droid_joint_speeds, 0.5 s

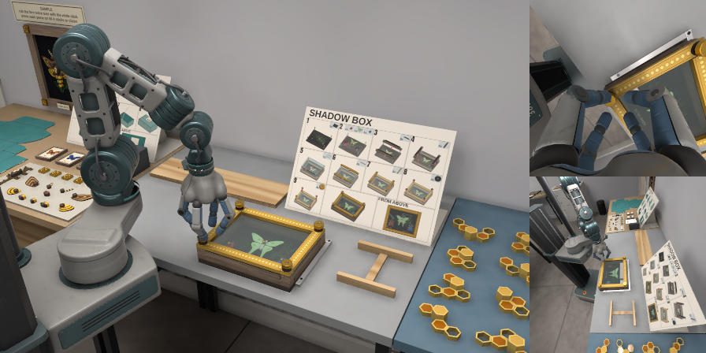R joints -37 83 -10 148 0 42 14, 336 -53 98, 0 0 -100, 48 -88 0, 37, tips 0 -28 157, 28 0 157, 0 28 158, -28 0 158. Torso joints 572. Base. Camera -345 -940 846, 62 62 -48, 69 -72 -4

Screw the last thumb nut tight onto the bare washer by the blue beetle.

[-0.91, 0.84, 0.58, -0.42, 0.00, -0.17, 0.45, 0.77, 0.000, 0.000, 0.000, 0.000, 0.000, 0.000, 0.000, 0.000, 0.000, 0.000, 0.000, 0.000, 0.005, 0.000, 0.000, 0.000]
